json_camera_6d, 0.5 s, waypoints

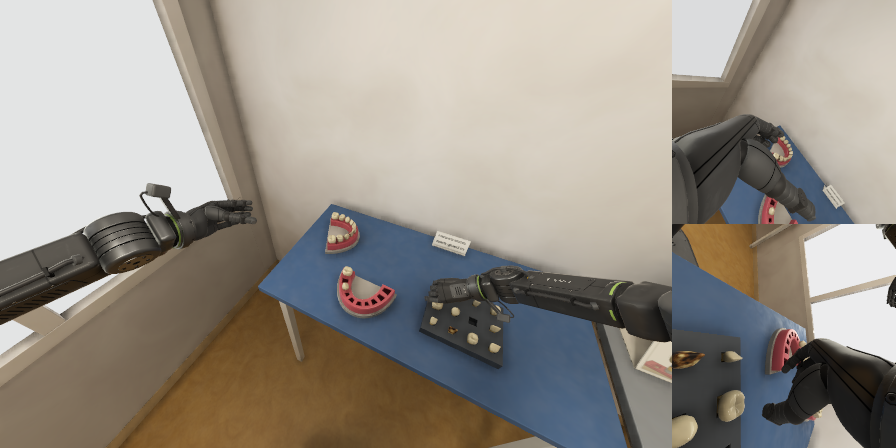R 301 216 704, -9 30 95, -99 10 -12, 30, tips 13 10 105, 13 69 105, 5 37 62, -8 34 56, -18 32 50. L -180 -25 489, 91 -2 41, 39 37 -84, 81, tips 13 10 103, 18 -89 104, 3 -89 105, -11 -90 102, -24 -88 86. Base. Camera 739, 0 -74 -67
{"right": {"position": [0.301, 0.216, 0.704], "rotation": [0.129, 0.948, -0.292, -0.988, 0.096, -0.123], "gripper": 0.030, "thumb": [0.013, 0.010, 0.105], "index": [0.013, 0.069, 0.105], "middle": [0.005, 0.037, 0.062], "ring": [-0.008, 0.034, 0.056], "little": [-0.018, 0.032, 0.050]}, "left": {"position": [-0.180, -0.025, 0.489], "rotation": [0.134, -0.928, -0.347, 0.388, 0.371, -0.844], "gripper": 0.081, "thumb": [0.013, 0.010, 0.103], "index": [0.018, -0.089, 0.104], "middle": [0.003, -0.089, 0.105], "ring": [-0.011, -0.090, 0.102], "little": [-0.024, -0.088, 0.086]}, "base": [0.000, 0.000, 0.000]}

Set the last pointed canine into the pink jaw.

{"right": {"position": [0.377, 0.252, 0.712], "rotation": [0.023, 0.939, -0.344, -1.000, 0.017, -0.022], "gripper": 0.030, "thumb": [0.013, 0.010, 0.104], "index": [0.013, 0.069, 0.105], "middle": [0.005, 0.037, 0.062], "ring": [-0.008, 0.034, 0.055], "little": [-0.018, 0.032, 0.050]}, "left": {"position": [-0.179, -0.025, 0.489], "rotation": [0.133, -0.929, -0.347, 0.388, 0.371, -0.844], "gripper": 0.081, "thumb": [0.013, 0.010, 0.103], "index": [0.018, -0.089, 0.104], "middle": [0.003, -0.089, 0.105], "ring": [-0.011, -0.090, 0.102], "little": [-0.024, -0.088, 0.086]}, "base": [0.000, 0.000, 0.000]}
